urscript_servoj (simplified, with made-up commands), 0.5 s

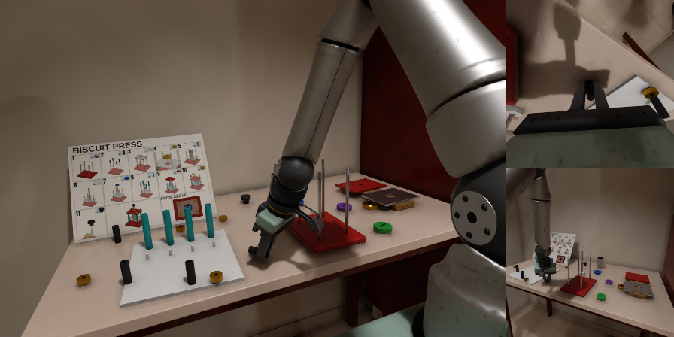R joints 14 35 24 132 21 -4 -53, 479 98 26, 32 23 -92, -58 81 0, 16. Torso joints 516. Base. Camera -114 316 387, 92 -31 -24, -34 -94 -6
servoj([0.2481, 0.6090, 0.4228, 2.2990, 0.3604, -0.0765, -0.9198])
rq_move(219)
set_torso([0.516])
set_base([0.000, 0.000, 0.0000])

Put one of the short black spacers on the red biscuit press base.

servoj([-0.2558, 0.4384, -0.1051, 2.1263, 0.2194, 0.4931, -0.6949])
rq_move(255)
